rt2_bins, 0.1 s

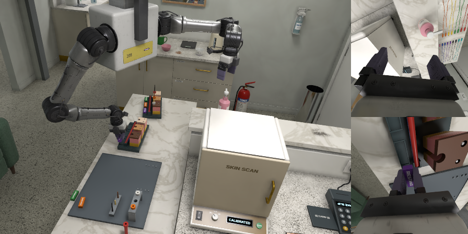R 24 -90 90, 10 12 -99, 87 48 14, 19. L 485 209 560, 0 0 -100, 0 100 0, 94. Base. Camera 1034 -961 1134, -48 68 -56, 78 62 7

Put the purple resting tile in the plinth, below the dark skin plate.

0 123 133 122 129 127 127 226 128 128 128 128 128 128 0 128 128 128
